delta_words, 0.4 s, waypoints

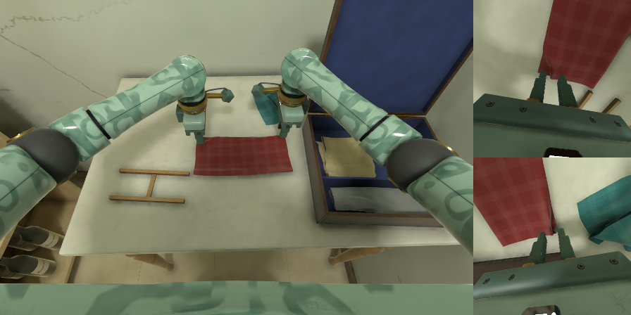R 134 521 421, 0 100 0, -4 0 100, 22. L -104 522 399, -1 100 1, 5 1 -100, 22. Base. Head 0 58. Camera 567, 0 85 53, 100 0 0

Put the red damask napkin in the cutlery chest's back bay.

R left 3 up 3 away 3 ccw 3 open 34 L right 3 up 3 near 7 ccw 3 tipright 1 open 34 B500500500
